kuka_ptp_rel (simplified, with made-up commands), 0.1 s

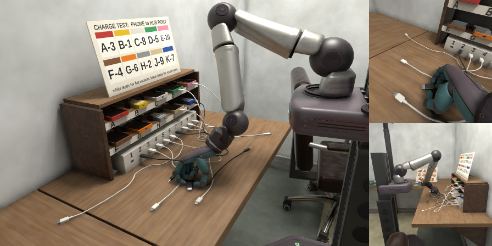R joints 0 70 38 122 18 -51 -9, 403 297 -4, -2 44 -90, 100 6 0, 11, tips 17 28 106, 17 65 108, 7 44 74, -10 41 66, -21 39 60. Torso joints 744. Base. Camera 111 922 479, 40 -84 -37, -91 -41 -5

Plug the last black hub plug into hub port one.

GRIP(3.7)
